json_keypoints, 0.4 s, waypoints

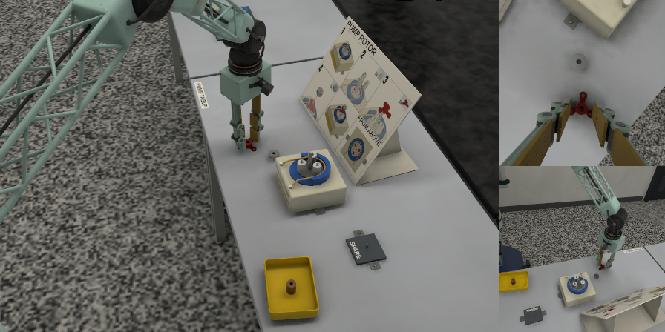R 696 717 33, 0 0 -100, -86 -51 0, 44. Camera 437 -581 1140, 14 72 -68, 97 -22 -3
{"arm": {"points": [696.8, 716.7, 153.1, 723.8, 732.7, 32.9, 668.7, 700.4, 33.2]}}

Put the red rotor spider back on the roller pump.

{"arm": {"points": [696.4, 716.2, 152.5, 706.5, 722.4, 32.5, 686.0, 710.4, 32.5]}}
